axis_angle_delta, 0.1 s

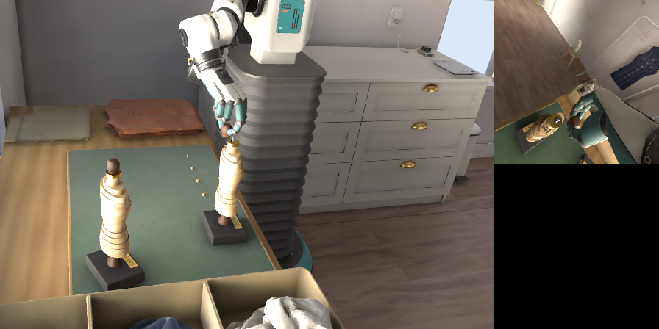R 602 -354 327, -1 1 -100, 87 50 0, 17, tips 16 30 124, 24 60 125, 7 63 125, -10 43 56, -22 42 51. Base. Camera 1642 -700 822, -82 32 -47, 30 95 11

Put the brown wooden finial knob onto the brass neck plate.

position: -0.3 0.4 -0.1; gripper: 0.2; thumb: 0.1 1.9 -0.6; index: -0.2 -0.8 -0.3; middle: -0.1 -1.1 -0.5; ring: 0.0 0.0 0.0; little: 0.1 0.0 0.0
base: 0.0 0.0 0.0
